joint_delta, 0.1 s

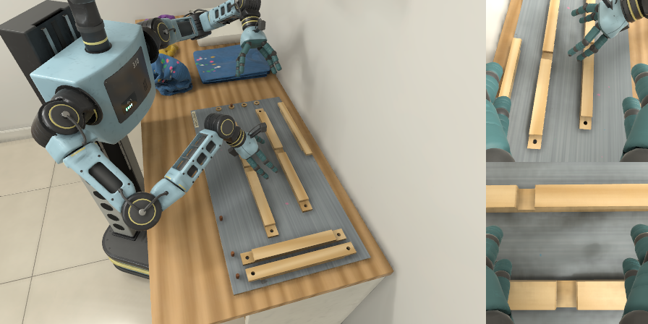R joints 47 20 -61 107 -152 78 -52, 516 34 69, 54 32 -78, 51 -86 0, 112, tips 19 -66 131, 19 66 131, -19 66 131, -19 -66 131. L joints 20 71 5 121 -72 79 -106, 441 239 261, 35 -64 -68, -82 -57 12, 112, tips 19 66 131, 19 -66 131, -19 -66 131, -19 66 131. Torso joints 622. Base. Camera 623 -629 798, -17 64 -75, 96 26 1

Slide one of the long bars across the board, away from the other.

R494497493492490491503500t500500500i500500500m500500500r500500500 L499500501500500500499500 B500500500
